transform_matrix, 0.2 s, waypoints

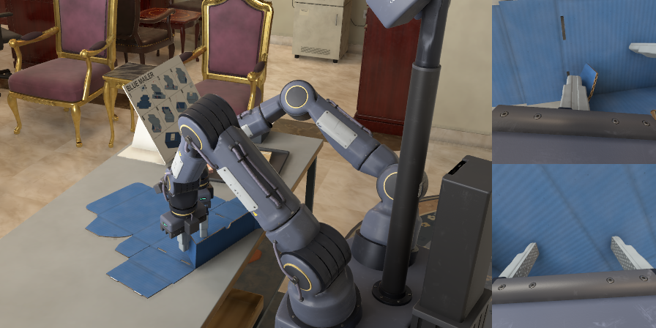R 583 -28 15, 0 0 -100, 86 -51 0, 110. L 495 122 50, 14 -14 -98, -19 -98 11, 0. Base. Camera -439 1104 945, 54 -72 -44, -79 -61 2
right matrix: 0.505 0.863 0.003 0.583 0.863 -0.505 0.004 -0.028 0.005 0.000 -1.000 0.015; gripper: 0.110
left matrix: 0.972 -0.188 0.138 0.495 -0.168 -0.976 -0.141 0.122 0.161 0.114 -0.980 0.050; gripper: 0.000
base: 0.000 0.000 0.000

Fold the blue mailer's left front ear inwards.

right matrix: 0.500 0.866 -0.002 0.581 0.866 -0.500 0.001 -0.028 0.000 -0.002 -1.000 0.006
left matrix: 0.988 -0.065 0.139 0.481 -0.046 -0.990 -0.136 0.092 0.147 0.128 -0.981 0.046
